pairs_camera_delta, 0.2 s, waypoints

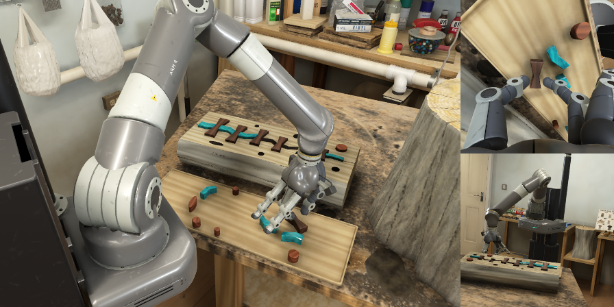R 189 162 1057, -6 84 54, -87 22 -44, 25, tips 0 -27 175, 30 121 160, 0 21 176, -30 121 160. Base. Camera 794, 0 -82 -57

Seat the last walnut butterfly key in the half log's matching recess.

position x=+0 y=+0 z=+0 rotation rx=+0.0 ry=-0.1 rz=-0.1 grip=+6 thumb thumb_x=+0 thumb_y=-1 thumb_z=+1 index index_x=+0 index_y=+4 index_z=-4 middle middle_x=+0 middle_y=+4 middle_z=+2 ring ring_x=+0 ring_y=+3 ring_z=-3 | base forward=+0 left=+0 turn_left=+0.0
